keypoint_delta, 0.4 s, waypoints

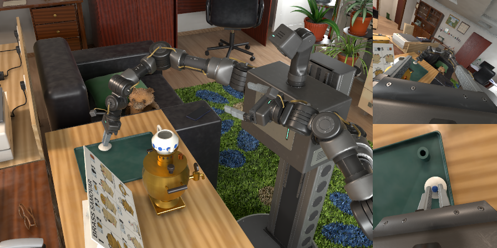R -357 1055 1406, -32 94 -13, -38 0 93, 17. L 170 591 1019, -73 7 68, 64 -28 71, 110. Base. Camera 1094, 1 56 83, 100 -1 0

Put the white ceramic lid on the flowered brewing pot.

R501485500493500514506500484 B500500500
